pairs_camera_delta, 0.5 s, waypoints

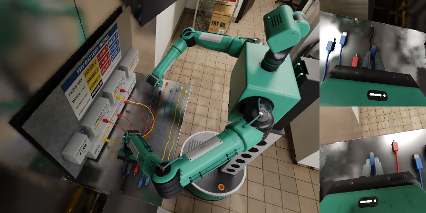R -24 -172 1424, 10 1 100, 97 22 -10, 14. L -185 354 1008, -21 94 27, -96 -25 13, 14. Base. Camera 1043, 5 -61 -79

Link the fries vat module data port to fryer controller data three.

R: position x=-8 y=-7 z=-25 rotation rx=+0.3 ry=-3.1 rz=-3.6 grip=-14 | L: position x=+4 y=-43 z=-20 rotation rx=+0.0 ry=+4.2 rz=+6.1 grip=-14 | base forward=+0 left=+0 turn_left=+0.0
